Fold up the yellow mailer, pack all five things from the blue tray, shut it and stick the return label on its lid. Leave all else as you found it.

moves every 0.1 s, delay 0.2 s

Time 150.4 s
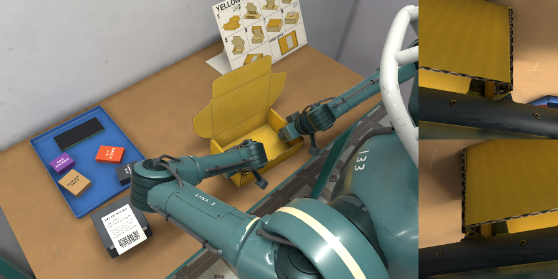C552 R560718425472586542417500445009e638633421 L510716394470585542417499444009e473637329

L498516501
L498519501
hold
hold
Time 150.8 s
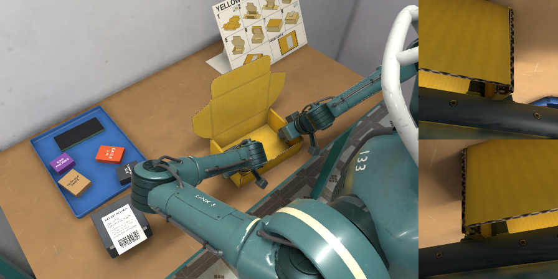C552 R560719425472587541417500445009e637633421 L509717394470586542418499443010e473638329

R499505503504500502526 L498518501502501501525
hold
hold
L496518500
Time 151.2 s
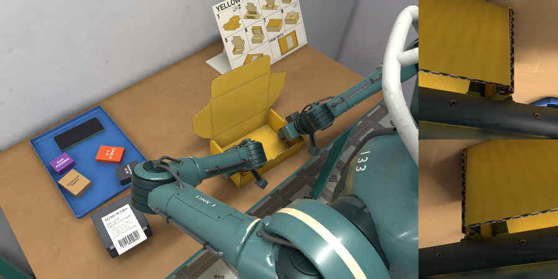C552 R560719425472587541417500445013e637633421 L509717394471586542418499443010e473638329

hold
hold
R501507502 L496516500
R501503501 L497506500
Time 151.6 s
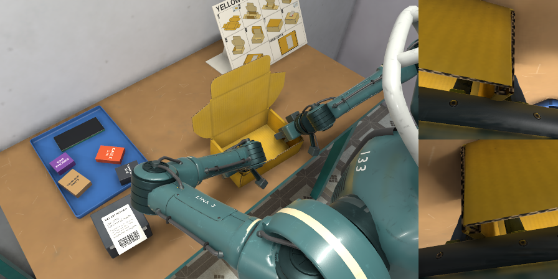C552 R560718425471586543417500445035e638633421 L510717394472587542417501444035e473638329

R501498500501500500500e500496501 L498495499502500502500e499495500
R501487499497500498500 L501483498499500499500
R501476497493499495500 L503473496494500496500
R502472496490499494500 L504471494491500495500
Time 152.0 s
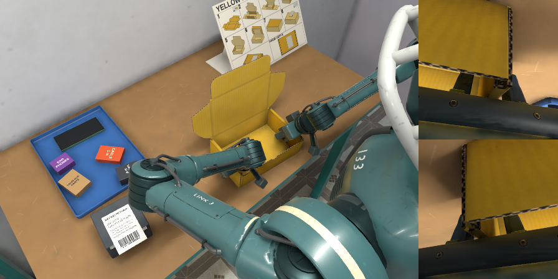C552 R560717425472586542417500445035e638633421 L510715393473587541417500444035e472637329

R503472496489499493500 L504472495490499494500
R503473497490499493500 L504473495490499493500
R503474496489499492500 L504474494489499492500
R504477495484500489500 L503478493484499490500
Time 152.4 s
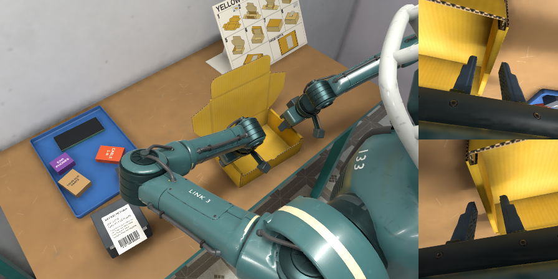C552 R561705424481594528418500443035e639623422 L512703391480594528418500443035e470628328

R505479494480500486500e487483502 L503479494480500488500e501496502
R506470494484500490500e494481500 L503469493485500490500e499484500
R509458494492500495500 L502458490492500494500e496475497
R512450494497500498500e507488497 L501450488e495474492
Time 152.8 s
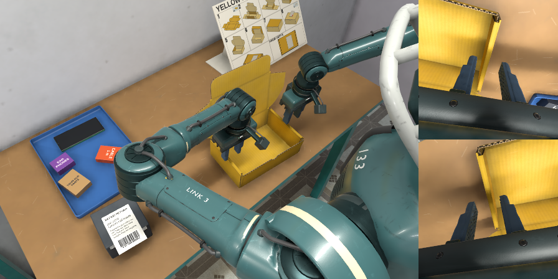C552 R563693422497600505418500443035e637615423 L513691388497600504418499443035e469624328

R511452496e514481495 L500452490499500499500e495476491
R507472498 L499471495
R502491499
L500501500
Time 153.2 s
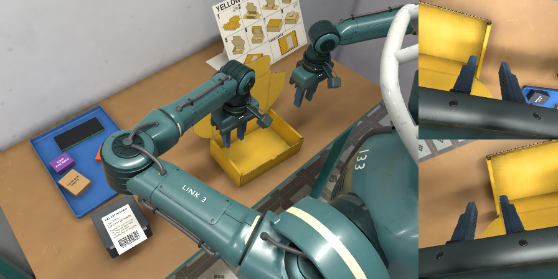C552 R568673420499600501418500443035e642606421 L514671383500600500418500443035e467612325

hold
hold
hold
hold
R501500499 L500501500
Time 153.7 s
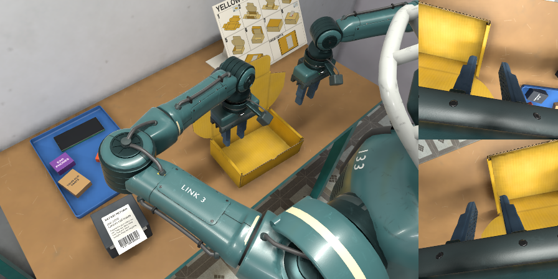C552 R568672419500600500418500443035e642605421 L514670383500600500418500443035e467611325

R501500499
hold
hold
B499501498
B498503494
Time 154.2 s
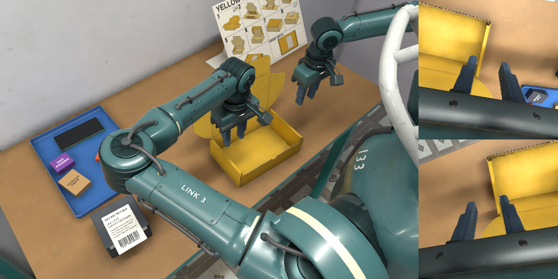C552 R568672419500600500418500443035e642605421 L514670383500600500418500443035e467611325

B496506488
B495510481
B493514474
B491518469
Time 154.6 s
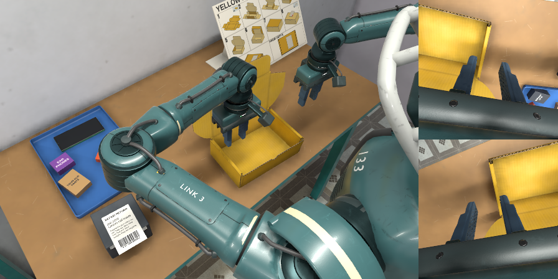C552 R570672418500600500416500445035e644605418 L515670383500600500416500445035e467611325

B489521463
B488523457
B487526452
B486529447
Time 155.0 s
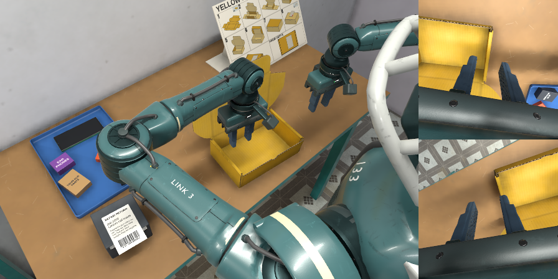C552 R577672411500600500411500454035e650605405 L519670382500600500411500454035e465611329

B485531443
B484533439
B483535437
B482537434
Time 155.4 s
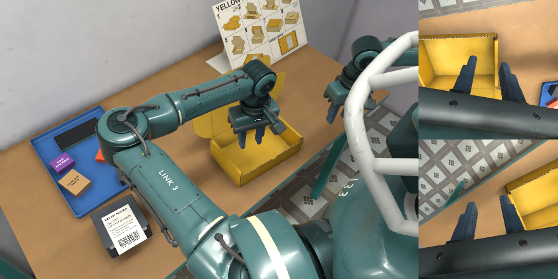C552 R588672398500600500405500470035e659605382 L525670380500600499405500470035e463611337

B482538431
B482539429
B481539429
B481539429
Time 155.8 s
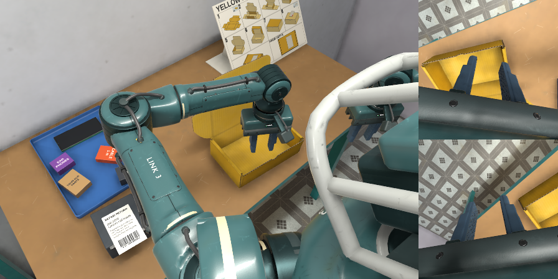C552 R597672381500600500401500490035e663605350 L532670375500600499400500490035e463611346

B481539429
B482539431
B482538432
B483536434
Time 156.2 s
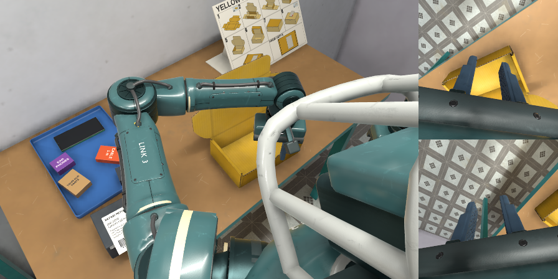C552 R603672360500600501401500512035e661605316 L539670369500600499401500512035e464611356

B483535436
B484533439
B485531444
B486529448
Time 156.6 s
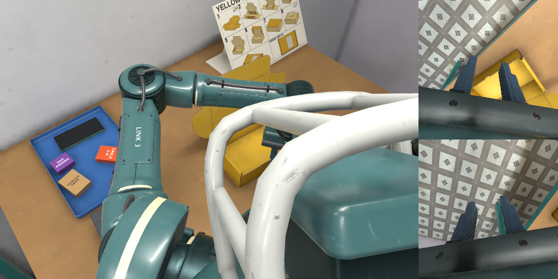C552 R605672341500600500405500532035e651605285 L543670363500600500405500532035e468611365

B487526452
B488523456
B489520462
B491517469
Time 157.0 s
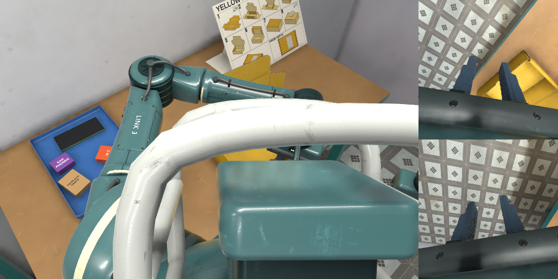C552 R603672326500600500411500547035e640605263 L545670357500600500412500547035e472611372

B493514475
B495511480
B496507487
B498503493
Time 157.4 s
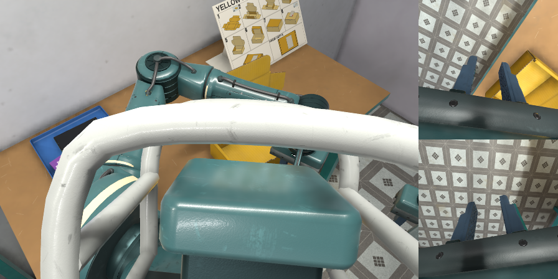C552 R601672317500600500416500554035e631605250 L547670354500600500416500555035e475611375

hold
hold
hold
hold
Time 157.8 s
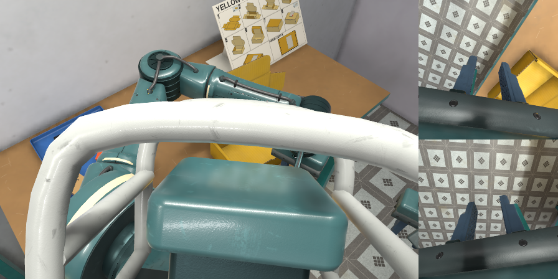C552 R601672316500600500417500556035e629605247 L547670353500600500417500556035e476611376

hold
R500502500 L500502500
R500508500e500508500 L500508500e500508500
R500515500e500516500 L500515500e500516500
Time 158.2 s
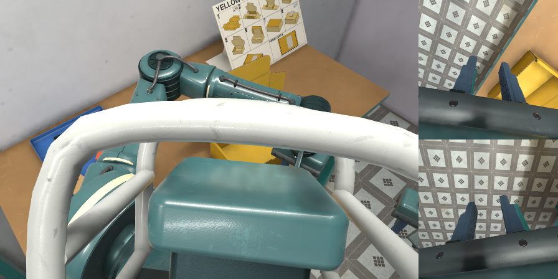C552 R600672316500600500417500556035e629605247 L547671353500600500417500556035e476611376

R500521500e500521500 L500521500e500521500
R500525500e500522500 L500525500e500523500
R500525500e500523500 L500525500e500523500
R500523500e500523500 L500523500e500522500
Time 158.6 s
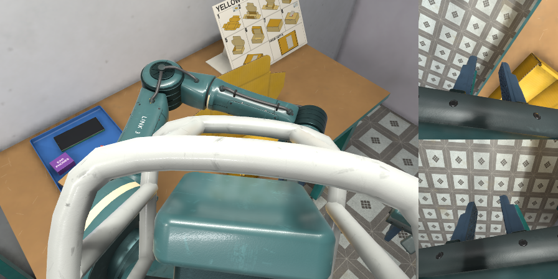C552 R600680316500600500417500556035e629611247 L547678353500600500417500556035e476618376

R500521500e500522500 L500521500e500521500
R500521500e500521500 L500521500e500521500
R500520500e500520500 L500520500e500521500
R500520500e500520500 L500520500e500521500
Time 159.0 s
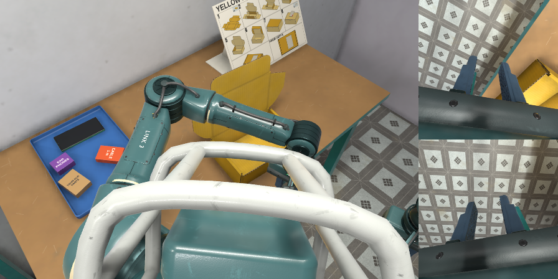C552 R600691316500600500417500556035e629621247 L547689353500600500417500556035e476628376

R500520500e500520500 L500520500e500520500
R500517500e500519500 L500517500e500518500
R500510500e500514499 L500510500e500513500
hold
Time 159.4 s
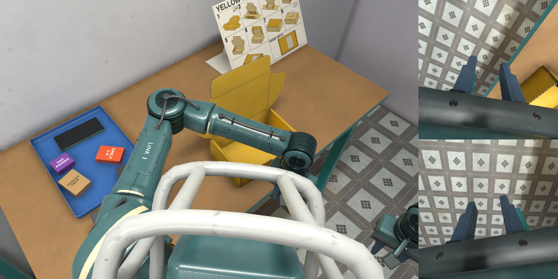C552 R600700316500600500417500556035e629630247 L547698353500600500417500556035e476637376

R500500500
hold
hold
hold
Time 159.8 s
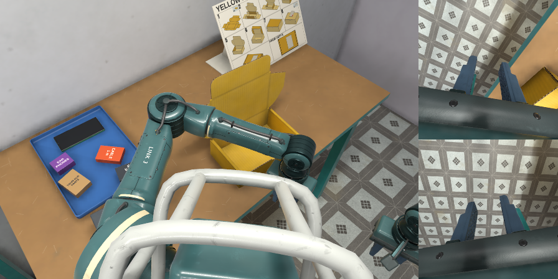C552 R600701316500600500417500556035e629634247 L547699353500600500417500556035e476640376

L474498509499488501540
L449496518498475501540
L439494522498471500540
L439494522498471501540
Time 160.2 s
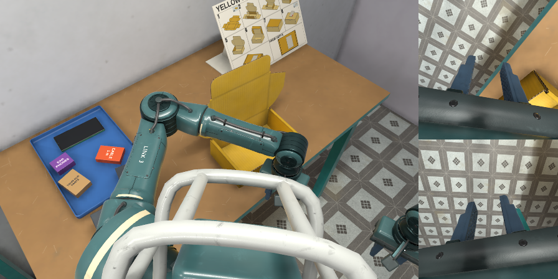C552 R601701316500600500417500556035e629634247 L539699356499600499411500545043e471640377

L439494521498470502534e432499490
L440495521497470501500e435500483
L439495522497471500500e436504476
L439495523498471501500e439506471
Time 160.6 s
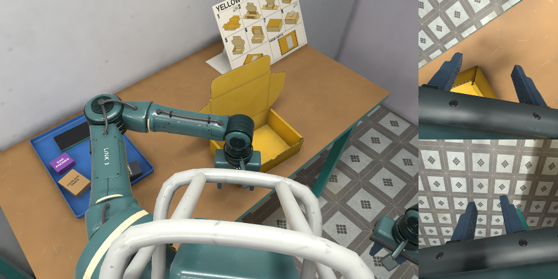C552 R600701316500600500417500556035e629634247 L513696365500600496400500502079e441640375

L441496524498471501500e444507467
L441497526498470500500
L441499528498471500500
L443500530499471500500
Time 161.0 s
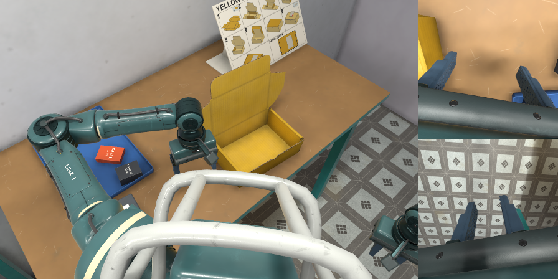C552 R600701316500600500417500556035e629634247 L486694375504600493409500458091e414643363

L443500531499471500500
L443500531499471499500
L443500530499471499500
L442500530499471499500e488506478
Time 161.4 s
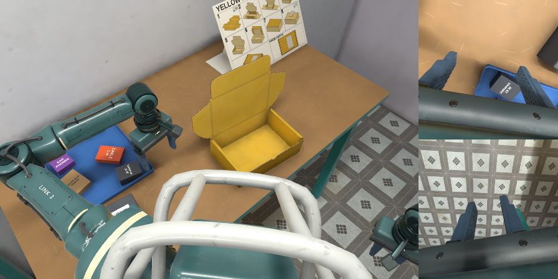C552 R600701316500600500417500556035e629634247 L460694387509599493437500422091e398647347

L443500530500471499500e491506484
L443500530500471499500e494504489
L442500531500471499500e497502494
L443500531501471499500
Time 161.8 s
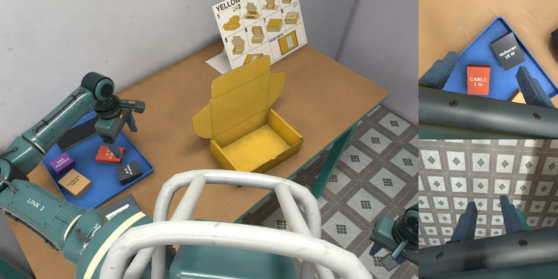C552 R600701316500600500417500556035e629634247 L435694400515599496477500403091e392649337

L444500531501471499500
L443500531501471499500
L444500531502471499500
L446502530502472499500
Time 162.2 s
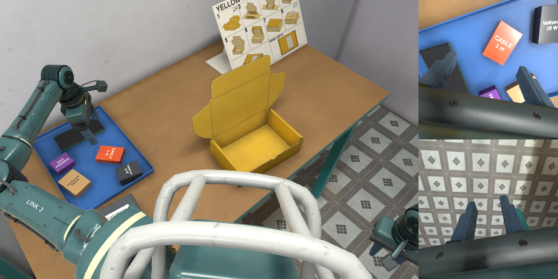C552 R600701316500600500417500556035e629634247 L410694413518598503522499402091e391649337

L457516526501477499500
L471529520501484500500
L485521512501491501500
L496507505
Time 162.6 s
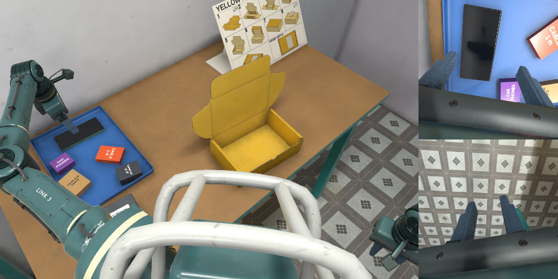C552 R600701316500600500417500556035e629634247 L389699425518598511557498418091e396647345

L501501502
hold
L501502501
L504510502
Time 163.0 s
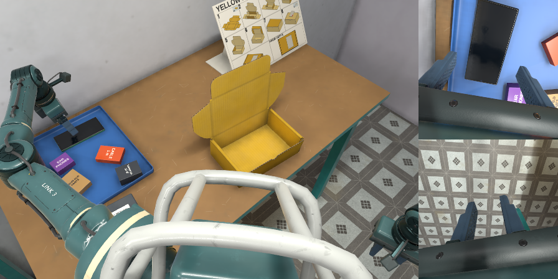C552 R600701316500600500417500556035e629634247 L386703426517598512561499421091e398647348

L506520504501501501500
L506525505501502501500
L505525504
L504520503
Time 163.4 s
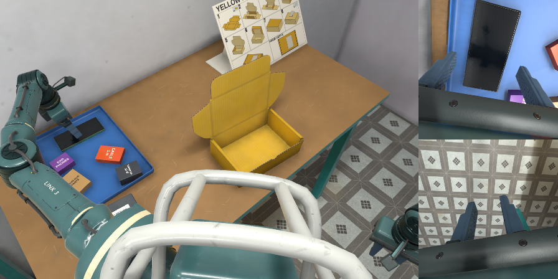C552 R600701316500600500417500556035e629634247 L388709428516598513560501420091e399647348

L502515502
L502513501
L502512501
L501508501
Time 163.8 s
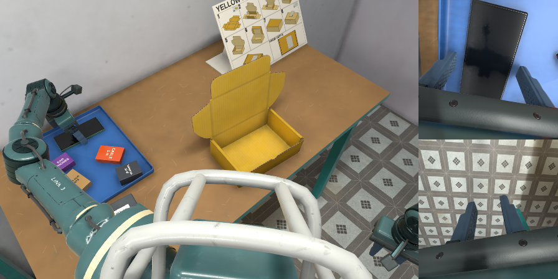C552 R600701316500600500417500556035e629634247 L389717429516598513560501420091e401648351

hold
hold
L500502501500500501474
L500501501
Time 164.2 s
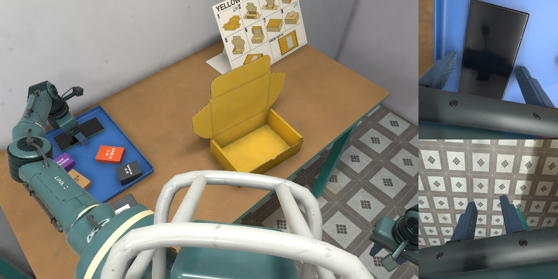C552 R601701316500600500417500556035e629634247 L390719429517598513560500420091e402649352

L500500501
hold
hold
hold
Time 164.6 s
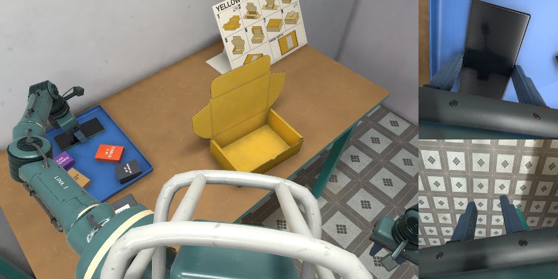C552 R600701316500600500417500556035e629634247 L390719429516598512560500420074e402649352

hold
L500471501
L503445499501502500500
L516447488500510499500
L531465478499520499500
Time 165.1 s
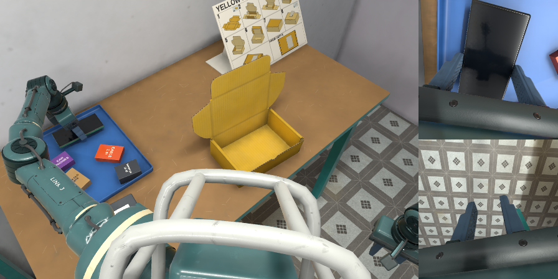C552 R600701316500600500417500556035e629634247 L390711430516598513560501420073e401648351

Re500500501 L544482472499528500500e484506477
L553493467500533500500e487509480
L557497465499534499500
L557498463498535499500
